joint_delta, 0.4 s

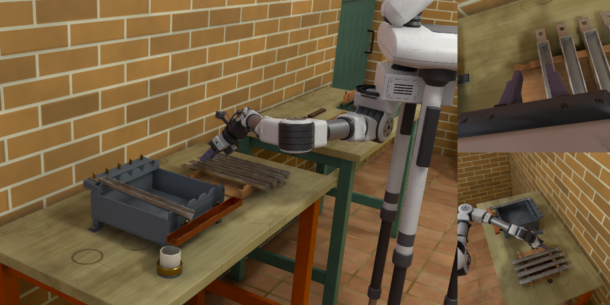R joints -55 94 99 125 128 54 -60, 765 -111 100, 61 -28 -74, -42 -91 0, 40. Torso joints 622. Base. Camera 492 1777 792, 10 -94 -33, -99 -13 6

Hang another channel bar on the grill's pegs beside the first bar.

R531482507508534529464500
